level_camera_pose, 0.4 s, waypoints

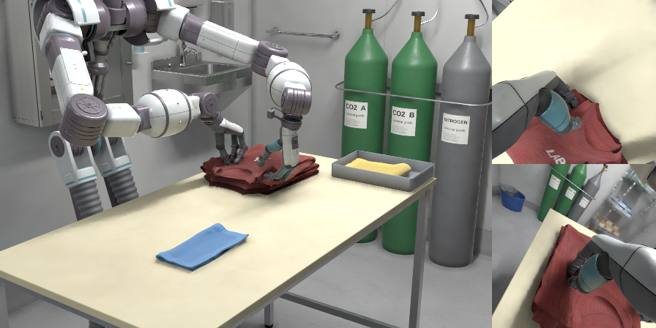R -53 693 2324, 6 100 4, 78 -7 63, 6, tips 22 45 153, 30 71 155, 6 72 155. L 65 679 2169, -62 64 45, -52 -77 38, 24, tips 22 -35 153, 30 -80 154, 5 -80 155. Base. Camera 764, 0 29 96, 100 0 0
R487673831506600504578493563006t500500500i500500500m500500500 L516670792438564545448423538024t500500500i500500500m500500500 B500500500

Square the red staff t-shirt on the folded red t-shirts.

Rt500499499 L527669784438564545448423538025t500501500
